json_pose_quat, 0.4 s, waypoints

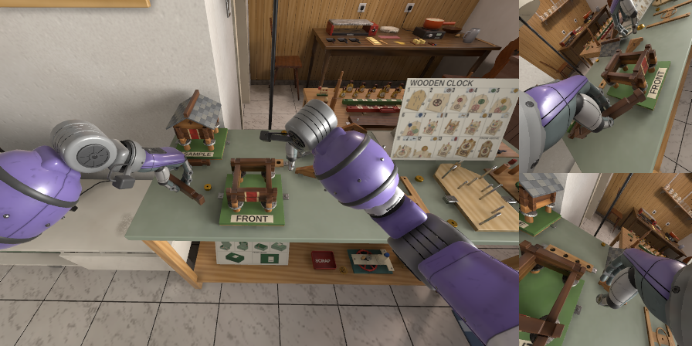R 552 -92 157, 1 1 -100, 99 -16 1, 27, tips 15 26 124, 23 68 125, 6 68 125, -10 40 66. L 468 208 154, 1 0 -100, -80 60 -1, 11, tips 15 -33 124, 24 -59 125, 7 -59 125, -10 -43 56. Base. Head 0 48. Camera 149 0 552, 67 0 -74, 0 -100 0
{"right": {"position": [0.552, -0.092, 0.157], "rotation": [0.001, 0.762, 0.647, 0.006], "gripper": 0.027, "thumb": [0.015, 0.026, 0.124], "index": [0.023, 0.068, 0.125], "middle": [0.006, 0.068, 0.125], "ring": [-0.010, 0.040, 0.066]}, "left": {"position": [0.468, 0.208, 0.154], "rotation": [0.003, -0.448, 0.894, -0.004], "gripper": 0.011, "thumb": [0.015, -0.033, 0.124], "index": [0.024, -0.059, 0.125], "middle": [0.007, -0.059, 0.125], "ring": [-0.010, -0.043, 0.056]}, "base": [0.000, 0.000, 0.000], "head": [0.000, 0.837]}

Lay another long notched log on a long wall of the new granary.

{"right": {"position": [0.626, -0.202, 0.110], "rotation": [0.001, 0.813, 0.583, 0.000], "ring": [-0.010, 0.041, 0.065]}, "left": {"position": [0.498, 0.144, 0.176], "rotation": [0.003, -0.238, 0.971, -0.011], "gripper": 0.000, "thumb": [0.016, -0.052, 0.118], "index": [0.022, -0.051, 0.122], "middle": [0.006, -0.048, 0.120]}}
